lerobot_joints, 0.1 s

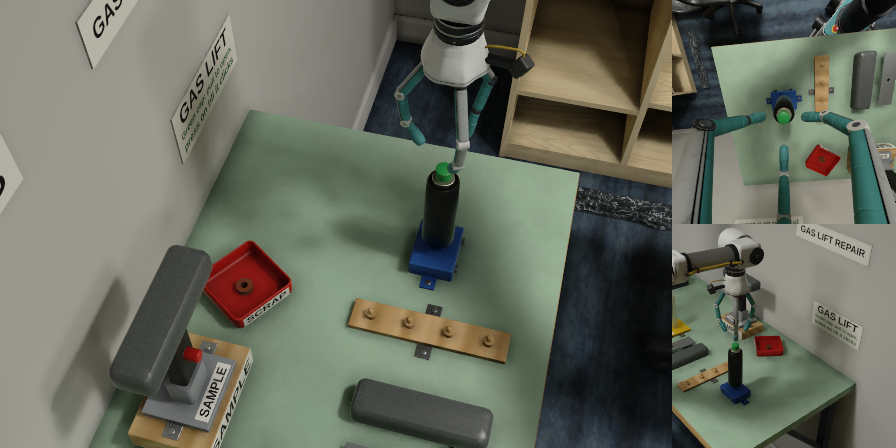R joints 129 23 -118 73 -57 88 123, 601 -65 267, 0 0 -100, -15 99 0, 61, tips 0 -38 200, 32 18 200, -31 18 200. Torso joints 295. Camera -22 434 1160, 53 -27 -80, -50 -87 -3
{"j1.pos": 128.7, "j2.pos": 23.0, "j3.pos": -117.7, "j4.pos": 72.9, "j5.pos": -57.2, "j6.pos": 88.1, "j7.pos": 123.1, "grip.pos": 35, "thumb_x.pos": 0.0, "thumb_y.pos": -37.9, "thumb_z.pos": 199.7, "index_x.pos": 31.6, "index_y.pos": 18.4, "index_z.pos": 199.9, "middle_x.pos": -31.4, "middle_y.pos": 18.2, "middle_z.pos": 200.0, "t1.pos": 294.6}

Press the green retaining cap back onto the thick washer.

{"j1.pos": 130.4, "j2.pos": 22.3, "j3.pos": -116.8, "j4.pos": 70.3, "j5.pos": -56.0, "j6.pos": 91.3, "j7.pos": 121.9, "grip.pos": 40, "thumb_x.pos": 0.0, "thumb_y.pos": -41.1, "thumb_z.pos": 199.4, "index_x.pos": 35.8, "index_y.pos": 20.9, "index_z.pos": 199.7, "middle_x.pos": -35.5, "middle_y.pos": 20.3, "middle_z.pos": 199.8, "t1.pos": 294.8}
